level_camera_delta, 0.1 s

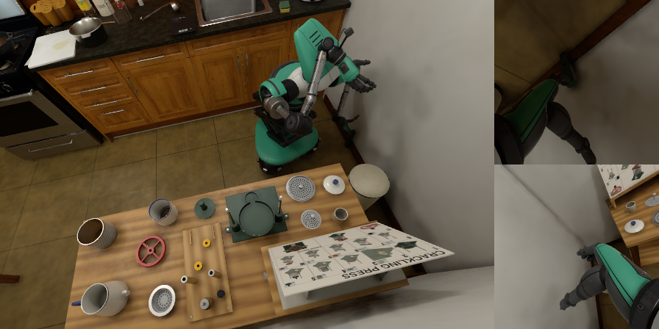R 459 660 792, 92 37 11, 0 27 -96, 96, tips 15 -12 123, 21 106 124, 4 106 125, -13 107 122, -28 104 102. L 743 1440 1172, 98 7 20, 6 -100 3, 96, tips 15 36 107, 21 -130 107, 4 -130 108, -17 -142 101, -31 -125 83. Base. Camera 1762, -7 86 50, 100 9 0

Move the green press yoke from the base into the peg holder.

R500500500 L476497494482494501500t500500500i500500500m500500500r500500500l501500500 B500500500
